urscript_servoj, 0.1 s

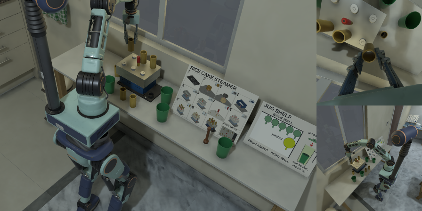R joints -28 42 -13 71 9 68 -23, 595 205 263, 0 0 -100, -60 80 0, 38. Torso joints 401. Base. Camera -737 -800 1308, 63 37 -69, 55 -83 6
servoj([-0.4847, 0.7299, -0.2311, 1.2376, 0.1649, 1.1888, -0.3978])
rq_move(186)
set_torso([0.401])
set_base([0.000, 0.000, 0.0000])

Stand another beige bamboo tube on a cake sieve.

servoj([-0.4865, 0.7314, -0.2366, 1.2399, 0.1652, 1.1882, -0.4007])
rq_move(255)
